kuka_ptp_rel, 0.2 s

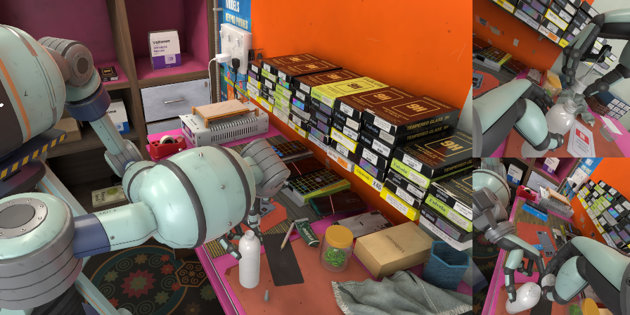R joints 84 0 -89 61 113 -63 -55, 536 153 189, 2 -1 -100, -31 95 -1, 18, tips 15 27 124, 23 59 125, 7 62 125, -10 43 56. L joints -2 22 -31 120 -36 -56 131, 528 144 103, 77 -50 -41, -54 -84 0, 40, tips 15 -18 124, 25 -74 125, 6 -72 125, -10 -43 56. Torso joints 417. Camera 687 -360 671, -29 79 -53, 94 34 0

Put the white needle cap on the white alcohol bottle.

R: PTP_REL {A1 -0.13, A2 0.59, A3 -0.09, A4 0.88, A5 -0.17, A6 0.24, A7 0.24}
R: GRIP(2.4)
L: GRIP(25.2)
